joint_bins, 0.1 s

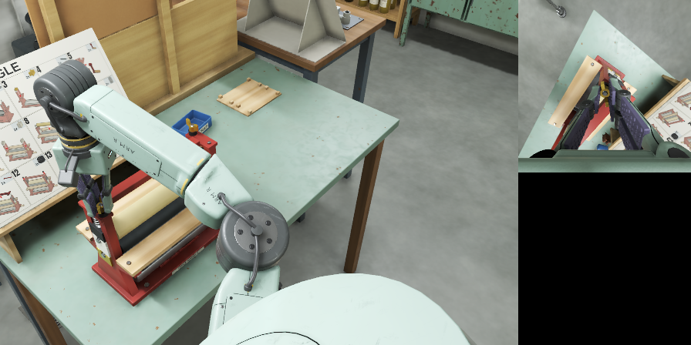R joints 64 110 -75 71 -74 110 -112, 738 -245 272, 0 0 -100, 82 57 0, 13. Torso joints 616. Base. Camera 100 46 928, 48 -56 -67, -76 -66 0

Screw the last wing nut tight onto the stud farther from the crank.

129 132 123 128 133 124 167 0 128 128 128 128
